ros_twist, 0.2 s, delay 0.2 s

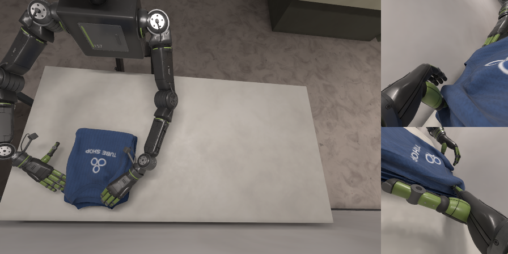R 632 -245 804, 15 22 -96, 53 81 27, 96, tips 122 3 32, 27 144 97, 3 154 101, -18 145 97, -40 121 88. L 727 24 875, 44 -47 -77, -52 56 -64, 44, tips 15 -17 124, 21 -77 126, 4 -76 125, -12 -77 122, -27 -79 110. Base. Camera 689 292 1740, -31 10 -95, 1 100 10

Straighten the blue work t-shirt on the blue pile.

right_twist: {linear: {x: 0.000, y: 0.000, z: 0.000}, angular: {x: 0.00, y: 0.00, z: 0.00}}
right_gripper: {position: 0.096}
right_thumb: {thumb_x: 0.000, thumb_y: 0.000, thumb_z: 0.000}
right_index: {index_x: 0.000, index_y: 0.000, index_z: 0.000}
right_middle: {middle_x: 0.000, middle_y: 0.000, middle_z: 0.000}
right_ring: {ring_x: 0.000, ring_y: 0.000, ring_z: 0.000}
right_little: {little_x: 0.000, little_y: 0.000, little_z: 0.000}
left_twist: {linear: {x: -0.001, y: 0.007, z: 0.001}, angular: {x: 0.00, y: 0.00, z: 0.00}}
left_gripper: {position: 0.048}
left_thumb: {thumb_x: 0.000, thumb_y: 0.000, thumb_z: 0.000}
left_index: {index_x: 0.000, index_y: 0.000, index_z: 0.000}
left_middle: {middle_x: 0.000, middle_y: 0.000, middle_z: 0.000}
left_ring: {ring_x: 0.000, ring_y: 0.000, ring_z: 0.000}
left_little: {little_x: 0.000, little_y: 0.000, little_z: 0.000}
cmd_vel: {linear: {x: 0.000, y: 0.000}, angular: {z: 0.00}}
